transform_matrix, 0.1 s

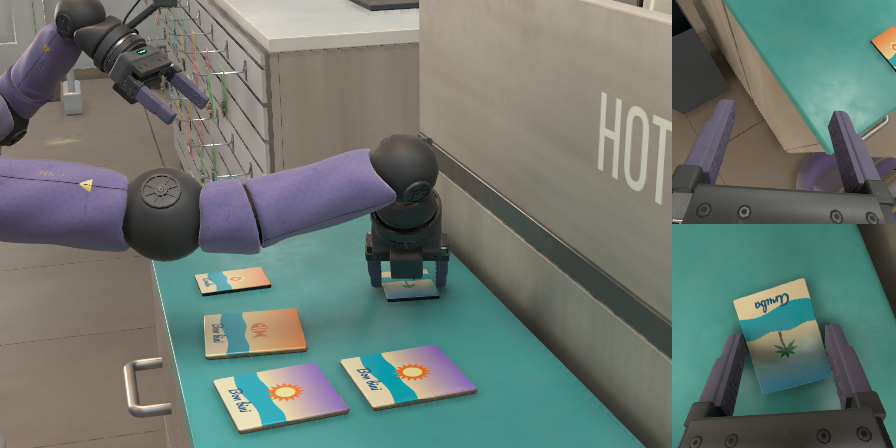R 552 -140 17, 18 54 -82, 95 -31 1, 57. L 358 190 145, 64 -48 -60, -61 -79 -2, 68. Camera 241 -1167 442, 21 92 -32, 97 -23 -3
right matrix: 0.251 0.950 0.184 0.552 0.780 -0.311 0.544 -0.140 0.574 0.007 -0.819 0.017; gripper: 0.057
left matrix: 0.465 -0.613 0.639 0.358 -0.385 -0.790 -0.477 0.190 0.797 -0.024 -0.603 0.145; gripper: 0.068

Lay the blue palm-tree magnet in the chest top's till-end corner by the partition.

right matrix: 0.259 0.948 0.187 0.551 0.778 -0.319 0.541 -0.140 0.572 0.005 -0.820 0.017; gripper: 0.022
left matrix: 0.465 -0.613 0.639 0.358 -0.386 -0.790 -0.477 0.190 0.797 -0.025 -0.603 0.145
